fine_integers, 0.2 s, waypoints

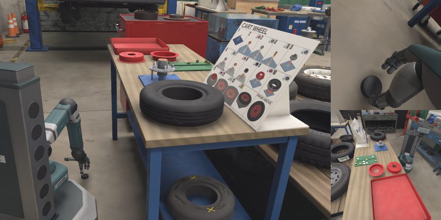R 585 75 51, 0 0 -100, 99 11 0, 60, tips 15 10 124, 24 84 125, 6 85 125. Base. Camera -992 -846 1261, 90 22 -39, 25 -97 5
58472,7538,5094,-20958,-23364,-40,5968,1491,982,12432,2402,8438,12539,625,8463,12547,0,0,0

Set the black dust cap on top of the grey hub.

58332,7515,2283,-20967,-23456,-89,5972,1491,931,12435,2400,8507,12540,631,8436,12542,-23,0,1
